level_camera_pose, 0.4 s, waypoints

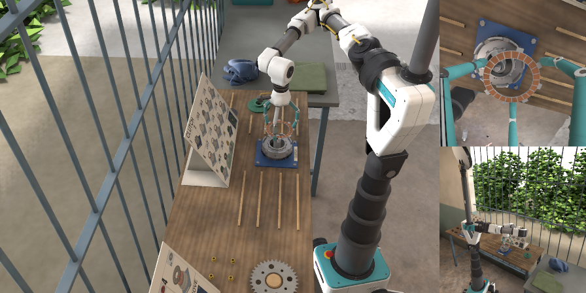R 185 1145 1314, 0 100 0, 34 0 94, 112, tips 0 -60 199, 55 31 199, -55 32 199. Base. Camera 1257, -4 68 73, 100 5 0
R546786578500600500534500594112t500500500i500500500m500500500 B500500500

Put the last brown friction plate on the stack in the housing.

R544791570500600500538500592108t500502500i499499500m501499500
